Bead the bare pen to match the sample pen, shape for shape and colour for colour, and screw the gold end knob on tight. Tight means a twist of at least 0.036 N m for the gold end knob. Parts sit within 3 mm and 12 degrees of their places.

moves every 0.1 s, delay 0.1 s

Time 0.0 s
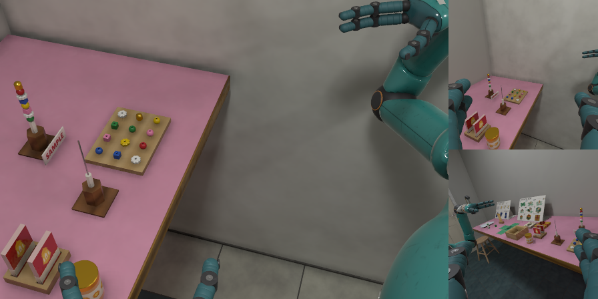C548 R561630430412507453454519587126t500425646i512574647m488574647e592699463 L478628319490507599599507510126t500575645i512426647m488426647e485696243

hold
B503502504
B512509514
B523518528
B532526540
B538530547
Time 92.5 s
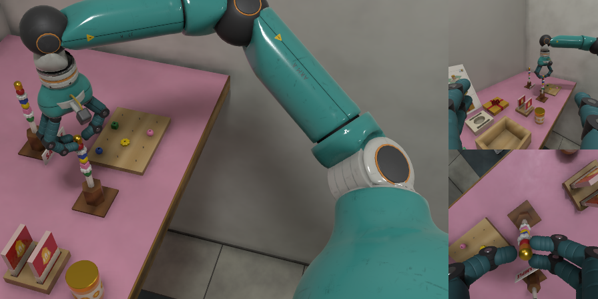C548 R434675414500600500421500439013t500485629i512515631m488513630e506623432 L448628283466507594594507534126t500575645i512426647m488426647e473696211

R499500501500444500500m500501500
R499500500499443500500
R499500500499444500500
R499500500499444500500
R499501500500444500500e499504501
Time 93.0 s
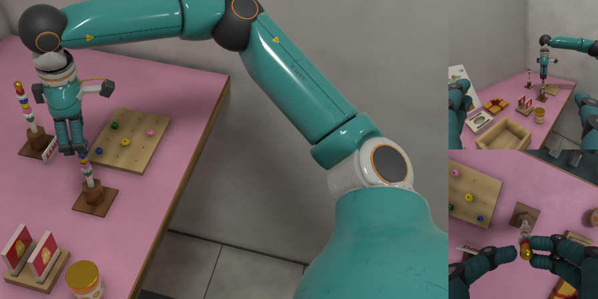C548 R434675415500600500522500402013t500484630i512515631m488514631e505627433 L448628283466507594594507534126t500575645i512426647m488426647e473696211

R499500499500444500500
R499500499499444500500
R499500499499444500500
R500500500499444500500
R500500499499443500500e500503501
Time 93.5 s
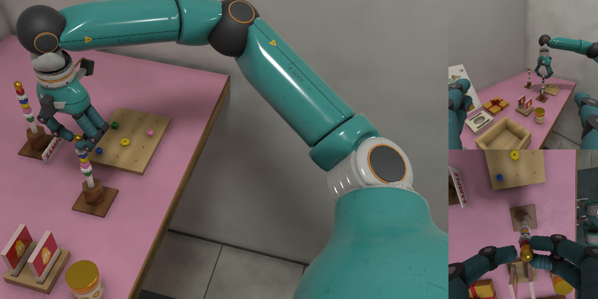C548 R433675414500600500595500470013t500484630i512515631m488514631e504630434 L448628283466507594594507534126t500575645i512426647m488426647e473696211

R500500499500444501500
R500500499500444501500
R501500500499443500500
R501500500499443500500
R500500499499444500500e499502500
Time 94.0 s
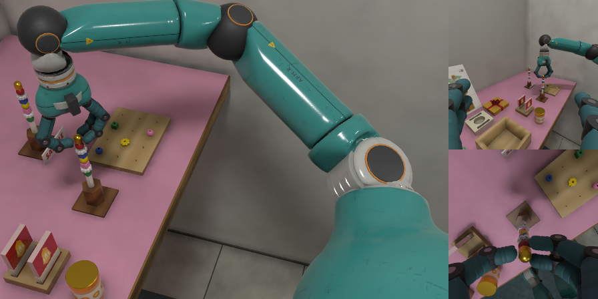C548 R434675414500600500573500568013t500484630i512515631m488514631e503632435 L448628283466507594594507534126t500575645i512426647m488426647e473696211

R501500499500444500500
R501499500500444500500
R501500501499444500500
R501500500499444500500
R501501500500444500500e500502501
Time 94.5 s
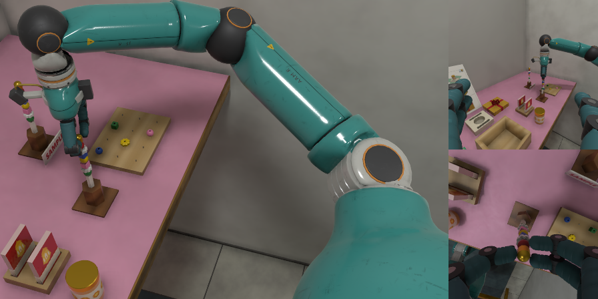C548 R434675414500600500478500598013t500484630i512515631m488514631e502635436 L448628283466507594594507534126t500575645i512426647m488426647e473696211

R501500501500444500500
R500500501499444500500
R500500501499443500500
R500500501499444500500
R500500501499447500500e501501501
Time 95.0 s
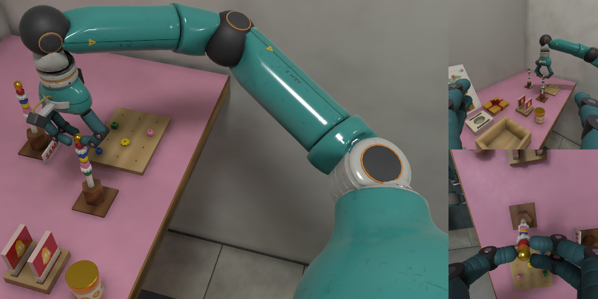C548 R434675414500600500405500530013t500484630i512515631m488514631e502637436 L448628283466507594594507534126t500575645i512426647m488426647e473696211

R500501500500467500500
R500500500500488500500
hold
Rt500504500i500496500m500496500
Rt500505500i500495500m500495500
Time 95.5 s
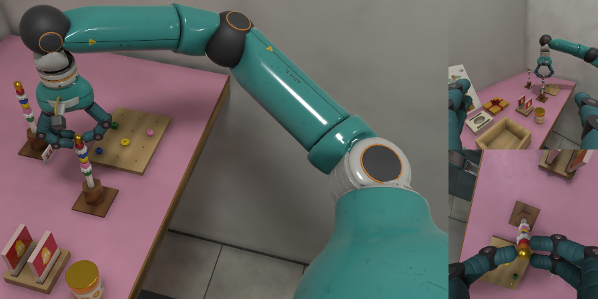C548 R434675414500600500401500490013t500485630i512515631m488514631e502637436 L448628283466507594594507534126t500575645i512426647m488426647e473696211

Rt500505500i500495500m500495500
Rt500499500i500499500m500495500
R500500500500504500500m500495500
R500500500500522500500t500500499i500498499m500500499
R500500499501541500500t500504498i500497499m500500499
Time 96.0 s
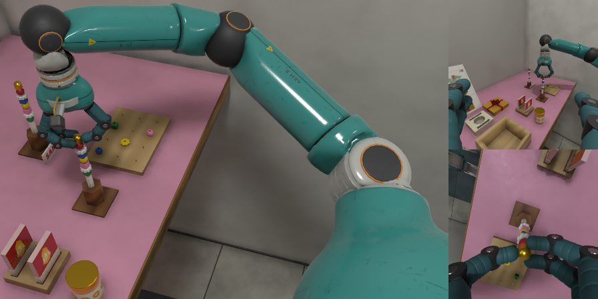C548 R434675414500600500400500496006t500486630i512511631m488508631e502637436 L448628283466507594594507534126t500575645i512426647m488426647e473696211

R500500499501550500500t500506497i500496498m500499498
R500500499501552500500t500506497i500496498m500497498
R499500500500553500500
R499499499500552500500i500495498e501494498
R499499499501552500500m500497499
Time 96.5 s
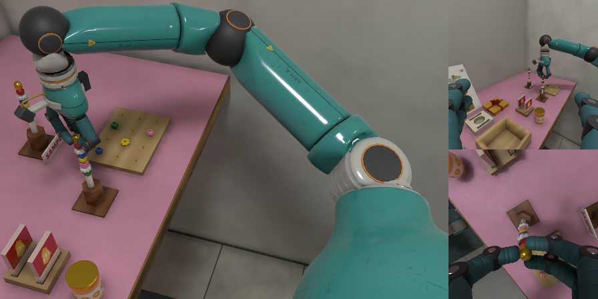C548 R434675414500600500430500572004t500489629i512510631m488508630e502636436 L448628283466507594594507534126t500575645i512426647m488426647e473696211

R499499500501553500500
R499500500500553500500
R499500500500553500500
R499499500501552500500e502494498
R499500500501552500500
